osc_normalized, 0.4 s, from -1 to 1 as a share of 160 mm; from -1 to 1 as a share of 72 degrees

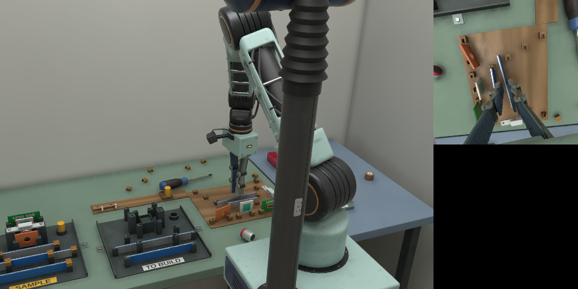R 479 -42 55, -1 0 -100, 99 13 -1, 13. Base. Camera -694 529 803, 83 -36 -43, -38 -92 3

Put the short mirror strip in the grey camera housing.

[0.001, 0.000, -0.111, 0.000, 0.000, 0.000, 0.81, 0.000, 0.000, 0.000]
